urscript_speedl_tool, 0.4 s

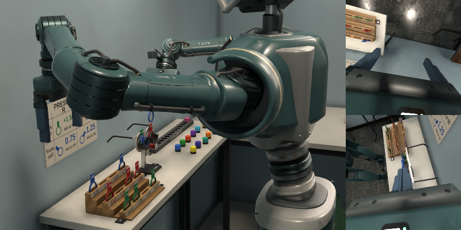R -64 404 1589, -26 73 -63, -93 -1 38, 1. L -245 321 1059, 0 100 0, -38 0 -92, 110. Base. Camera 614, 0 27 96, 100 2 0

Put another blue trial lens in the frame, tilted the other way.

speedl(in_tool([-0.042, -0.001, 0.010, -0.01, 0.05, 0.00]), a=5) # right
rq_move(255) # right
speedl(in_tool([0.000, 0.000, 0.000, 0.00, 0.00, 0.00]), a=5) # left
rq_move(0) # left
set_base([0.000, 0.000, 0.000])
